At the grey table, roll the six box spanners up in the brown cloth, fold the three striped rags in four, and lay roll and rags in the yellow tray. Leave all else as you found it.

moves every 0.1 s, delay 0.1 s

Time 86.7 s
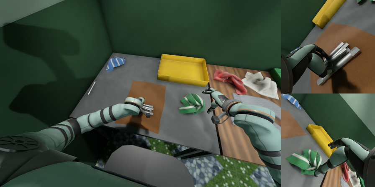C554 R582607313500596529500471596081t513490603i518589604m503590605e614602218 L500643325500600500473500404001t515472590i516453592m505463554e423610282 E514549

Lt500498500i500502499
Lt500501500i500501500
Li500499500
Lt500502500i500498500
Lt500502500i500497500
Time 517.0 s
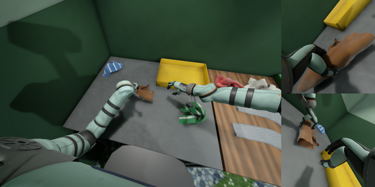C554 R541620342476593528440463571031t513518604i518562605m504561605e610551268 L486633351502600509474509404033t513492605i519446606m503446606e432615272 E514549

L498488496506500499500
L499488496506500498500
L499486496506500498500
L498485495504500499500
L498484494503500499500
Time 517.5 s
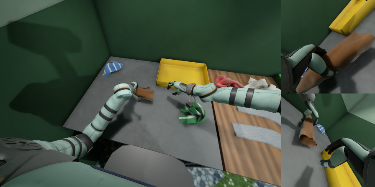C554 R541620342476593528440463571031t513518604i518562605m504561605e610551268 L485627349505598520474521406033t513492605i519446606m503446606e429616268 E514549

L499482494503500499500
L498482494
L498483494502500500500
L499482494503500500500
L499482494502500499500
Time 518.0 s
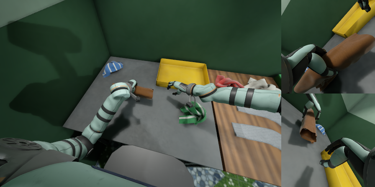C554 R541620342476593528440463571031t513518604i518562605m504561605e610551268 L485619347506597525475525407033t513492605i519446606m503446606e430617267 E514549

L498482493502500499500
L498482493502500499500e500500502
L498483494502500499500
L498483494502500500500
L499485495502500500500m500509496
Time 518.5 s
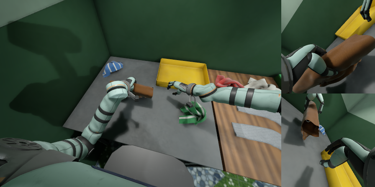C554 R541619342476593528440463571031t513518604i518562605m504561605e610550268 L484610344508596528475529408033t512492605i519446606m503446606e431617267 E514549

L499490497
L499494498501500500500
L500496498m501509497
hold
hold
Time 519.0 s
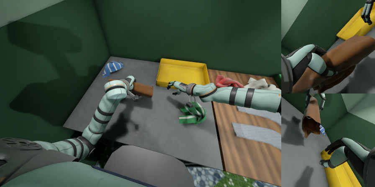C554 R541619342476593528440463571031t513518604i518562605m504561605e610550268 L484607343508595530475531408032t512492605i519447606m504447606e432617267 E514549

hold
hold
hold
hold
hold
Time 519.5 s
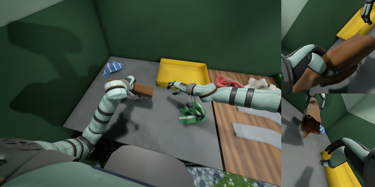C554 R541619342476593528440463571031t513518604i518562605m504561605e610550268 L484607343508595530475531408032t512492605i519447606m504447606e432617267 E514549

hold
hold
hold
hold
hold
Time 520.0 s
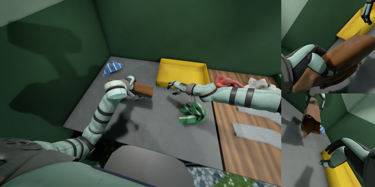C554 R541619342476593528440463571031t513518604i518562605m504561605e610550268 L484607343508595530475531408032t512492605i519447606m504447606e432617267 E514549

hold
hold
hold
hold
hold
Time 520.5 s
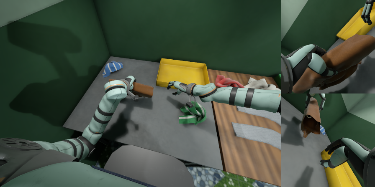C554 R541619342476593528440463571031t513518604i518562605m504561605e610550268 L484607343508595530475531408032t512491605i519447606m504447606e432617267 E514549

hold
hold
hold
hold
hold
hold
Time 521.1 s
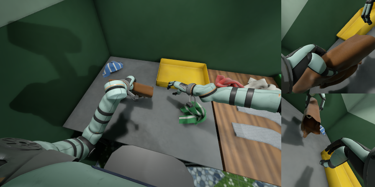C554 R541619342476593528440463571031t513518604i518562605m504561605e610550268 L484607343508595530475531408032t512491605i519447606m504447606e432617267 E514549

hold
hold
hold
hold
L497499499
L495502499
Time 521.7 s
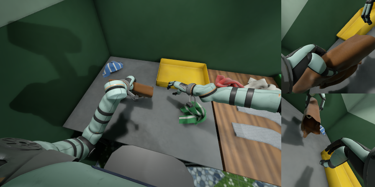C554 R541619342476593528440463571031t513518604i518562605m504561605e610550268 L484607343508595530475531408032t512491605i519447606m504447606e432617267 E514549

L492505498
L489507498
L487508498
L487509498
L489509500
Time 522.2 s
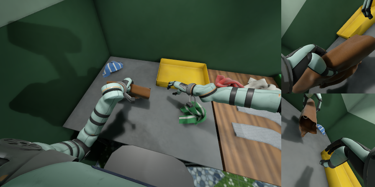C554 R541619342476593528440463571031t513518604i518562605m504561605e610550268 L479611343508595530475531408032t512491605i519447606m504447606e426617264 E514549

L491509502
L495508504
L498508506
L500508508
L501507509
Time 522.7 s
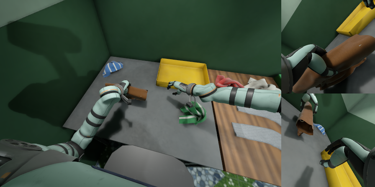C554 R541619342476593528440463571031t513518604i518562605m504561605e610550268 L475618345508595530475531408032t512491605i519447606m504447606e421616262 E514549

L501507509
L501506508
L501506508e498497507
L501507509e498497508
L502507509e501498508
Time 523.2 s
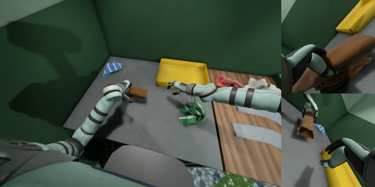C554 R541619342476593528440463571031t513518604i518562605m504561605e610550268 L476623350508595530475531408032t512491605i519447606m504447606e420615265 E514549

L503506509e502499508
L503505509
L502505509
L502505509
L502505509
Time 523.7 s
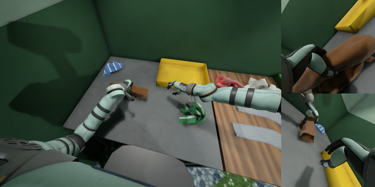C554 R541619342476593528440463571031t513518604i518562605m504561605e610550268 L477628356508595530475531408032t512491605i519447606m504447606e421614268 E514549

L503506510
L503506510
L502505509
L502504508
L503503508
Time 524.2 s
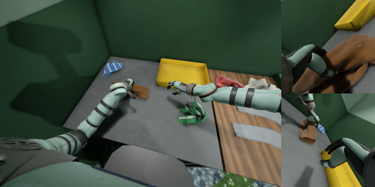C554 R541619342476593528440463571031t513518604i518562605m504561605e610550268 L479632362508595530475531408032t512491605i519447606m504447606e423613272 E514549

L503502508
L502502508
L502501509
L502501508
L502502507
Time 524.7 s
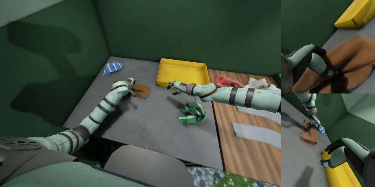C554 R541619342476593528440463571031t513518604i518562605m504561605e610550268 L480635368508595530475531408032t512491605i519447606m504447606e425612276 E514549

L502502507
L501501506
L501501504
L501501502
L500500501
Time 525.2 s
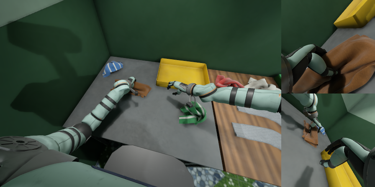C554 R541619342476593528440463571031t513518604i518562605m504561605e610550268 L481638372508595530475531408032t512491605i519447606m504447606e426611279 E514549

hold
L500498500
hold
hold
hold
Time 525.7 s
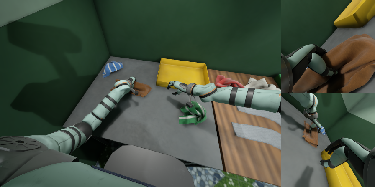C554 R541619342476593528440463571031t513518604i518562605m504561605e610550268 L482639373508595530475531408032t512491605i519447606m504447606e427611280 E514549

L500498499498500500500
L500498499495500501500
L500499500493500502500
L500500500493500502500t502473495
L500500500493500502500
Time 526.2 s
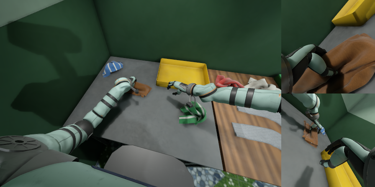C554 R541619342476593528440463571031t513518604i518562605m504561605e610550268 L482640373506598521475522406032t513491605i519447606m504447606e429610283 E514549

L500500500492500502500m500509496
L500500500493500502500
L500499500495500502500
L500499499497500501500
hold
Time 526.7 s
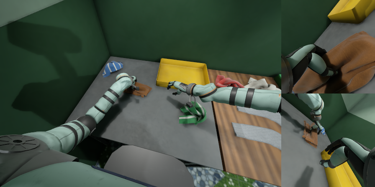C554 R541619342476593528440463571031t513518604i518562605m504561605e610550268 L482640373503599510474511404032t512491605i519447606m504447606e431608286 E514549

hold
hold
L499499499t502476496i498513496m500507497
Lt501485499i499501499m500498499
Lt500495500i499489500m500489500
Lt500498500i500487499m500487499
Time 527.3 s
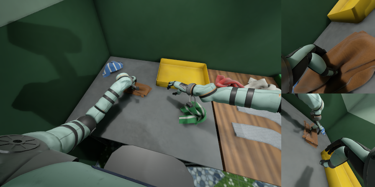C554 R541619342476593528440463571031t513518604i518562605m504561605e610550268 L482641373503599510474510404032t513491605i518446606m503446606e431608286 E514549

Li499488499m500488499
Lt500501500i500492499m500494499
Li500497500m500498500
Lt500501500i500501500m500501500
L500498499
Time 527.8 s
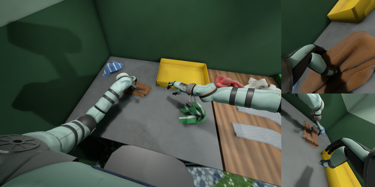C554 R541619342476593528440463571031t513518604i518562605m504561605e610550268 L482641373503599510474510404045t513489605i518430605m503431605e431608286 E514549

Li500502500
Li500502500
Li500502500
hold
Lt500499500i500502500
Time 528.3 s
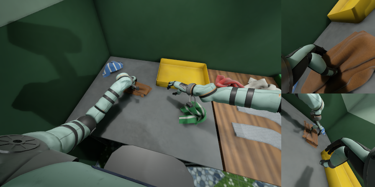C554 R541619342476593528440463571031t513518604i518562605m504561605e610550268 L482641373503599510474510404045t513490605i518432605m503432605e431608286 E514549

hold
hold
Lt500501500i500499500m500498500
Lt500508500i500493500m500492500
Lt500515499i500485500m500487500
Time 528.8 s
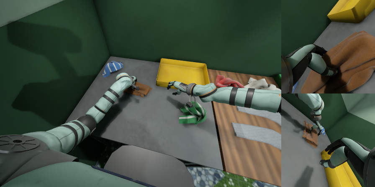C554 R541619342476593528440463571031t513518604i518562605m504561605e610550268 L482641373503599510474510404045t513490605i518432605m503432605e431608286 E514549

Lt500514500i500482499m500487500
hold
Lt500503500i500497500
Li500502501
Li500503501
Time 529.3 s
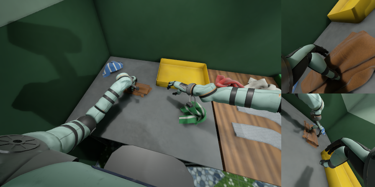C554 R541619342476593528440463571031t513518604i518562605m504561605e610550268 L482641373503599510474510404077t513505605i518413605m503417605e431608286 E514549

Li500502500
L500497500
L500496500
L499495499
L499495499
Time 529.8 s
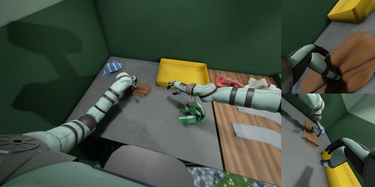C554 R541619342476593528440463571031t513518604i518562605m504561605e610550268 L482640373503599510474510404075t512505605i518417605m503417605e431608287 E514549

hold
L500498499
hold
hold
L500496499
L500494499
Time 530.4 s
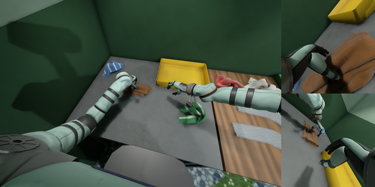C554 R541619342476593528440463571031t513518604i518562605m504561605e610550268 L482639373503599510474510404075t512505605i518417605m503417605e431608287 E514549

L499491498
L499488498499500500500e499497504
L499487498e499496505
L499487498
L495484497
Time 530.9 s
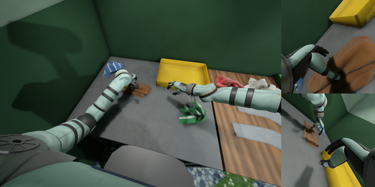C554 R541619342476593528440463571031t513518604i518562605m504561605e610550268 L482634372503600509474509404075t512505604i518417605m503417605e431607288 E514549

L490479496501499500500
L486475493502500500500
L483473492503500499500
L484477493
L489484495502500500500
